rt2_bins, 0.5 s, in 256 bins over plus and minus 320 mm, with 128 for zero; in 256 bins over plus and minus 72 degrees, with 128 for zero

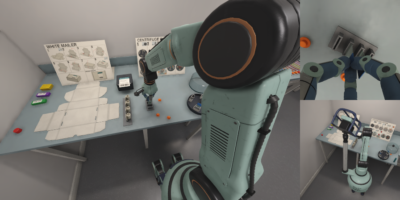R 427 74 961, 0 0 -100, 99 -13 0, 0, tips 0 -8 147, 7 5 146, -6 5 146. Base. Head -17 53. Camera 45 188 1477, 57 -18 -80, -29 -96 0

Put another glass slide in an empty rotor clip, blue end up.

0 128 125 148 128 128 123 254 128 128 128 128 128 128 128 128 128 128 128 128 128 128
